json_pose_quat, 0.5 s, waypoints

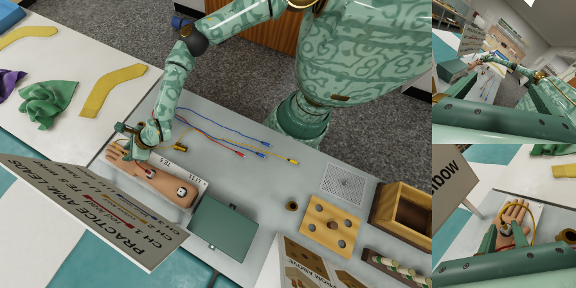R 508 -698 87, 27 -70 -66, -94 -35 -1, 31. L 496 118 417, -17 -98 -7, -89 12 44, 110. Base. Camera 656 -313 737, -36 -12 -93, -24 97 -3
{"right": {"position": [0.508, -0.698, 0.087], "rotation": [0.230, 0.747, -0.522, 0.342], "gripper": 0.031}, "left": {"position": [0.496, 0.118, 0.417], "rotation": [0.607, 0.584, -0.439, 0.311], "gripper": 0.110}, "base": [0.000, 0.000, 0.000]}

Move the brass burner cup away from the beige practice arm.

{"right": {"position": [0.505, -0.693, 0.096]}}
